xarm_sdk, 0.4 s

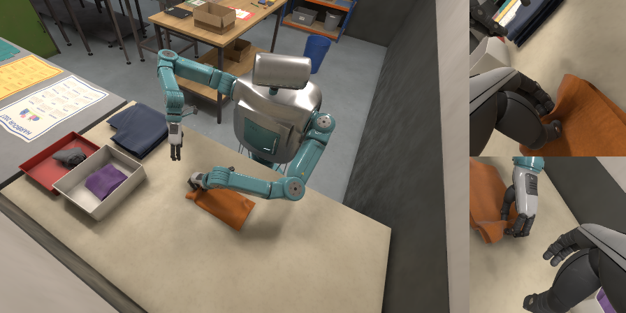R 504 -229 918, 3 2 -100, 84 54 3, 60, tips 15 9 124, 21 84 126, 4 84 125. L 550 -74 818, 0 1 -100, -8 100 1, 18, tips 16 -35 121, 21 -65 123, 4 -70 123. Base. Camera 907 268 1684, -54 -29 -79, -55 83 7
right.set_servo_cartesian([503.8, -229.4, 918.3, 178.2, -0.1, 122.7])
right.set_gripper_position(529)
right.move_thumb(15.4, 9.4, 124.5)
right.move_index(21.2, 84.2, 125.5)
right.move_middle(3.9, 84.2, 125.5)
left.set_servo_cartesian([549.9, -74.3, 818.4, 179.7, -0.1, -175.6])
left.set_gripper_position(158)
left.move_thumb(16.3, -34.8, 120.8)
left.move_index(21.0, -65.2, 123.2)
left.move_middle(4.4, -70.2, 123.4)
base.move(0.0, 0.0, 0.0)

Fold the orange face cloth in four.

right.set_servo_cartesian([504.0, -229.5, 918.3, 178.2, -0.1, 122.7])
right.set_gripper_position(534)
right.move_thumb(15.6, 9.1, 124.4)
right.move_index(21.2, 84.4, 125.5)
right.move_middle(4.0, 84.4, 125.5)
left.set_servo_cartesian([548.9, -68.3, 814.5, 179.5, -0.2, -175.7])
left.set_gripper_position(0)
left.move_thumb(16.4, -43.6, 118.9)
left.move_index(21.1, -55.5, 122.4)
left.move_middle(4.5, -62.0, 123.7)
base.move(0.0, -0.2, 0.0)
